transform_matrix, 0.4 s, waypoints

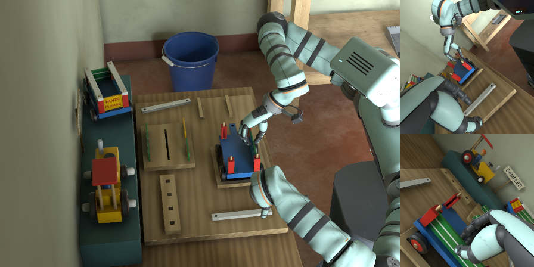R 481 -70 111, 2 -2 -100, 100 9 1, 7, tips 14 28 104, 18 49 105, 4 48 105. L 498 218 157, 0 0 -100, -7 100 0, 15, tips 13 -20 104, 13 -59 105, 5 -37 62. Base. Camera 714 1273 1339, -5 -75 -66, -100 7 0
right matrix: -0.094 0.995 0.016 0.481 0.995 0.094 -0.022 -0.070 -0.024 0.014 -1.000 0.111; gripper: 0.007; thumb: 0.014 0.028 0.104; index: 0.018 0.049 0.105; middle: 0.004 0.048 0.105
left matrix: -0.998 -0.070 0.001 0.498 -0.070 0.998 -0.004 0.218 -0.001 -0.004 -1.000 0.157; gripper: 0.015; thumb: 0.013 -0.020 0.104; index: 0.013 -0.059 0.105; middle: 0.005 -0.037 0.062
base: 0.000 0.000 0.000

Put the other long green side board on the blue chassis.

right matrix: -0.094 0.995 0.016 0.481 0.995 0.094 -0.022 -0.070 -0.024 0.014 -1.000 0.114; gripper: 0.014; thumb: 0.013 0.026 0.104; index: 0.018 0.052 0.106; middle: 0.004 0.052 0.105
left matrix: -0.998 -0.070 0.002 0.498 -0.070 0.998 -0.004 0.218 -0.002 -0.004 -1.000 0.157; index: 0.012 -0.059 0.105
